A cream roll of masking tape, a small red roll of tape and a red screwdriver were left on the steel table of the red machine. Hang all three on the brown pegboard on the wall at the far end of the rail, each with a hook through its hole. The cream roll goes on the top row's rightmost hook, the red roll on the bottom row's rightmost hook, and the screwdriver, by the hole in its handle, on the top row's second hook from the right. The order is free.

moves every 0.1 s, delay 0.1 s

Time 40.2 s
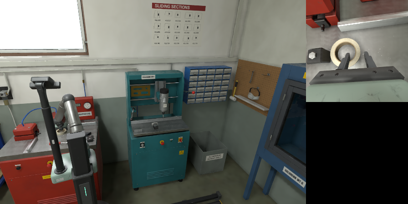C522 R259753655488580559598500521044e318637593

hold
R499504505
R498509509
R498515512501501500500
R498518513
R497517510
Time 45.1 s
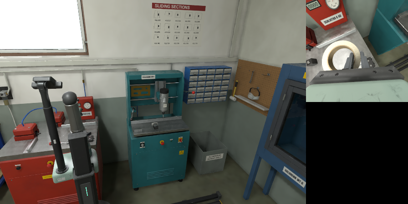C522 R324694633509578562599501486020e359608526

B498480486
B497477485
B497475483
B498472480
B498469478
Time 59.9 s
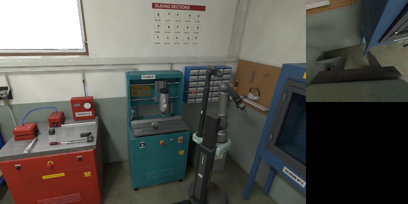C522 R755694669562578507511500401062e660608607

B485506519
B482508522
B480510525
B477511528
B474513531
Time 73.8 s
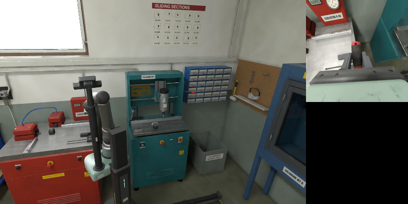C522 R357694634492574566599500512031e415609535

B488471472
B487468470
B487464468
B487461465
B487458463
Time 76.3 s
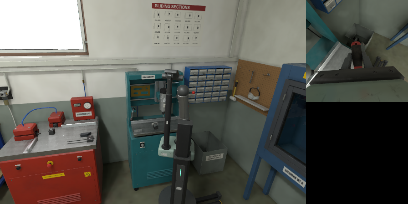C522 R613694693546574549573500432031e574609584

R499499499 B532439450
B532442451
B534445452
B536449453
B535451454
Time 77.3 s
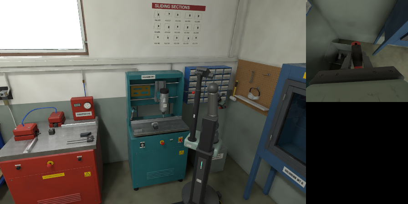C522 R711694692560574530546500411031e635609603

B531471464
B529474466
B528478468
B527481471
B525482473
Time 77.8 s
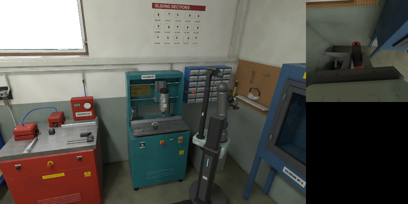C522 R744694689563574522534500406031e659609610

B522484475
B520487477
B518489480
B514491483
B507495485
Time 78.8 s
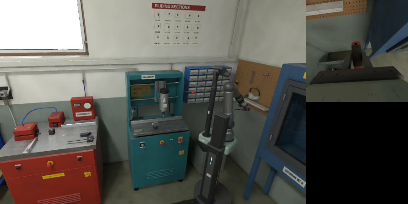C522 R769694682566574514521499402031e676609615

hold
hold
hold
hold
hold
R505492508500499499500
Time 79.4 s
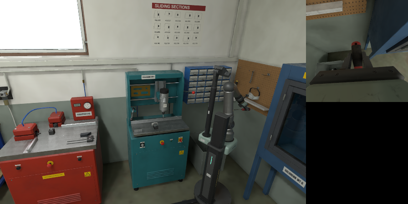C522 R769694682566574514521499402031e676609615

R510483516501497498500
R516474525502495497500
R521466532503494495500
R524463534502494494500
R524461534502495494500
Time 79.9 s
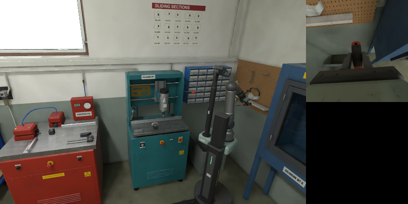C522 R779679696569569522530501404031e684608617

R524460532502495494500
R524460532503495493500
R524459531502495493500
R524458529502495493500
R525458528502496492500
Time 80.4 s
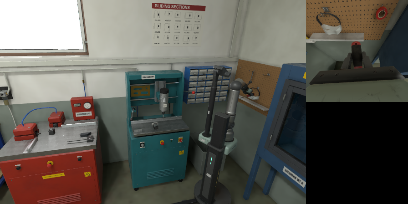C522 R792656714574559531538500408031e697608622

R525458527502497492500
R525457527501497492500
R525456526501498491500
R525456525501498491500
R524455525501498490500
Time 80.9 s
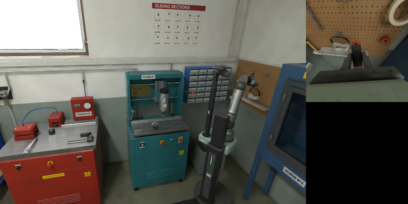C522 R804634728580548535542496409031e709611629

R523453524500499489500
R521453523500500489500
R520456522500501489500
R520459521500501489500
R523472520500500492500
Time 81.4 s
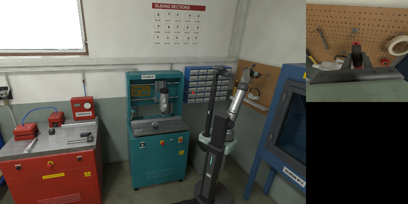C522 R818607742588530536541487410031e726620646

R525486517500500496500
R522495513
R515498509
R507498504
hold
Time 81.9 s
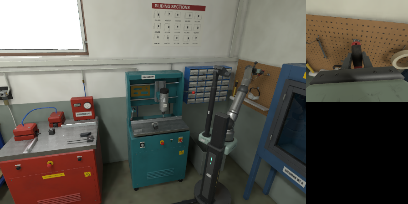C522 R828603748589527535540485410031e734631660

R500499500
hold
hold
hold
R501502500
R502505501
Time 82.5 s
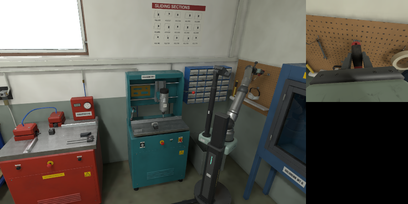C522 R828603748589527536540486410031e734631660

R504508502
R506510503501501500500
R506510502
R505509502
R504507501
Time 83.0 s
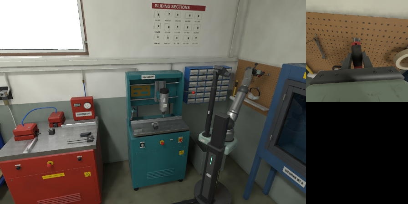C522 R830608750590527535539486409031e735631659

R504507501e505501496
R503507500e505500496
R503507500
R503506501
R503507501501501500500
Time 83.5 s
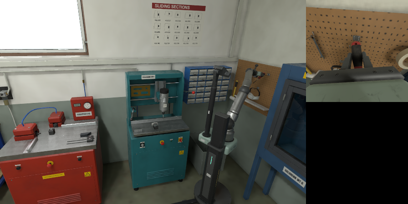C522 R832612750590527535539486409031e737632658

R503506502503503498500
R501504503504505497500
R501503503505507496500
R501503503506508495500
R501502503507508495500
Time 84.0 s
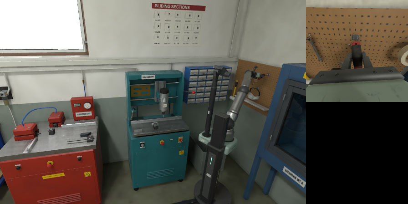C522 R833614751593521530532491406031e736632660

R501502503507507496500
R501502502505506497500
R501502501503504498500
R501501500501502499500
hold
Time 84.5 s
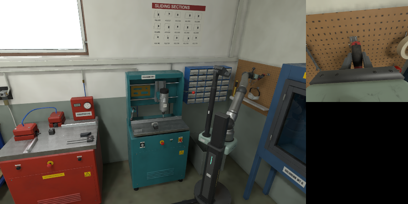C522 R833616753597511520520499402031e734635665

R500500500
R500500500500500500500
hold
hold
R500500500500500500525
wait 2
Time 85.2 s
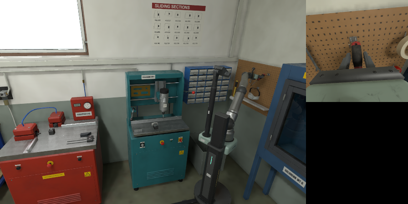C522 R833616753597511520520499402056e734635665

hold
R500500500500500500517
R498499499
R494498498500500500503
R485496496
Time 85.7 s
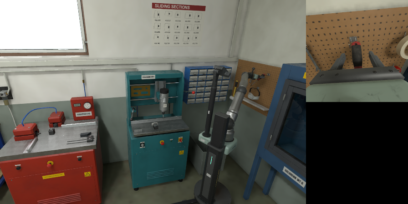C522 R832615752597511520520499402076e733634664

R477495495
R467493491
R459494487
R452493483
R450494482
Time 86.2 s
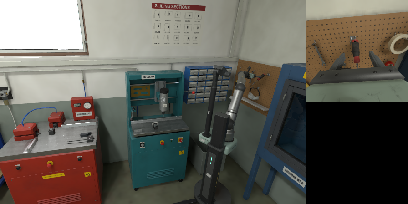C522 R813612746597510520520499402076e720621652

R453495483
R458495485
R469497489
R480498493
R491500497
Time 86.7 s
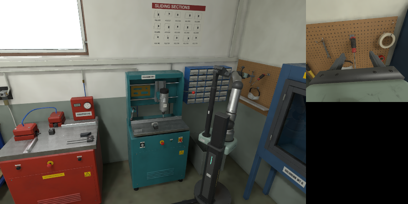C522 R793610739597510520520499402076e709614642

hold
hold
R501500501
hold
hold
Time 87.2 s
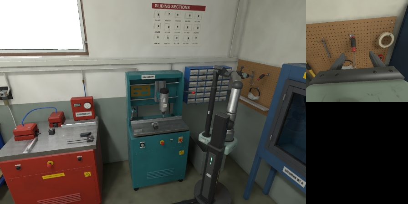C522 R792610738597511520520499402076e708613641

hold
hold
hold
hold
hold
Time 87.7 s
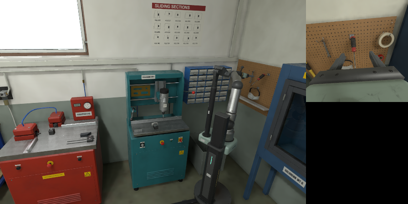C522 R792610738597511520520499402076e708613641

done
